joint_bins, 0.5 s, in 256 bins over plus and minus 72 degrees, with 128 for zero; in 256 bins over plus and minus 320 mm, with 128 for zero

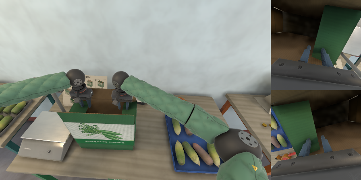R joints 84 30 -84 89 84 -93 60, 858 -76 338, 0 -1 -100, 1 100 -1, 35. L joints 91 37 -93 91 90 -87 54, 861 154 337, 0 1 -100, 1 100 1, 35. Torso joints 764. Base. Camera 388 -159 915, 74 2 -68, 5 -100 2

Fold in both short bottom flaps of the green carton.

125 133 126 130 125 132 124 81 124 133 127 128 125 131 124 81 127 128 128 128
